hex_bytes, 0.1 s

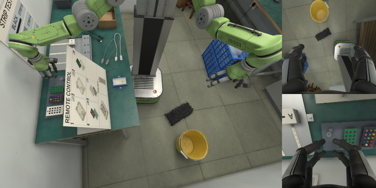R -498 726 435, 0 100 0, 14 0 -99, 17, tips 18 -16 146, 18 17 147, -18 16 146, -18 -16 146. L 477 567 323, 0 100 0, -100 0 0, 126, tips 18 74 147, 18 -74 147, -18 -74 147, -18 74 147. Base. Camera 1584, 7 92 40, 100 -8 0

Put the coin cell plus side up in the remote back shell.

80B80B89F7E87E6806DDB800800800800800800800800800800800800800800800800800800000800800800800800800800800800800800800800800800
